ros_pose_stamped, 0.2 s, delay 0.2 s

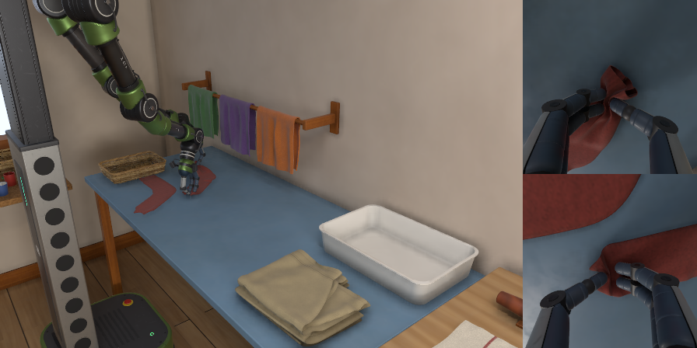R 429 -57 14, 7 4 -100, 85 51 8, 11, tips 0 -12 139, 12 16 143, -12 16 143. L 603 201 14, -1 -1 -100, 97 26 -2, 6, tips 0 9 138, 12 -14 142, -12 -15 142. Base. Camera -374 -1677 811, 54 75 -38, 80 -60 -3
right_pose: {position: {x: 0.4288, y: -0.0568, z: 0.0137}, orientation: {x: 0.492, y: 0.870, z: 0.034, w: 0.020}}
right_gripper: {position: 0.0106}
right_thumb: {thumb_x: 0.0000, thumb_y: -0.0122, thumb_z: 0.1394}
right_index: {index_x: 0.0115, index_y: 0.0155, index_z: 0.1429}
right_middle: {middle_x: -0.0115, middle_y: 0.0156, middle_z: 0.1430}
left_pose: {position: {x: 0.6026, y: 0.2013, z: 0.0136}, orientation: {x: -0.610, y: -0.793, z: 0.007, w: 0.004}}
left_gripper: {position: 0.0059}
left_thumb: {thumb_x: 0.0000, thumb_y: 0.0089, thumb_z: 0.1377}
left_index: {index_x: 0.0115, index_y: -0.0136, index_z: 0.1422}
left_middle: {middle_x: -0.0115, middle_y: -0.0146, middle_z: 0.1421}
base: {forward: 0.0000, left: 0.0000, turn_left: 0.000}

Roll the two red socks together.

right_pose: {position: {x: 0.4333, y: -0.0544, z: 0.0143}, orientation: {x: 0.491, y: 0.869, z: 0.047, w: 0.026}}
right_gripper: {position: 0.0000}
right_thumb: {thumb_x: 0.0000, thumb_y: -0.0052, thumb_z: 0.1402}
right_index: {index_x: 0.0115, index_y: 0.0070, index_z: 0.1424}
right_middle: {middle_x: -0.0115, middle_y: 0.0054, middle_z: 0.1419}
left_pose: {position: {x: 0.6021, y: 0.2018, z: 0.0137}, orientation: {x: -0.610, y: -0.793, z: 0.007, w: 0.004}}
left_gripper: {position: 0.0168}
left_thumb: {thumb_x: 0.0000, thumb_y: 0.0200, thumb_z: 0.1444}
left_index: {index_x: 0.0115, index_y: -0.0194, index_z: 0.1458}
left_middle: {middle_x: -0.0115, middle_y: -0.0195, middle_z: 0.1455}
base: {forward: 0.0001, left: 0.0001, turn_left: 0.000}
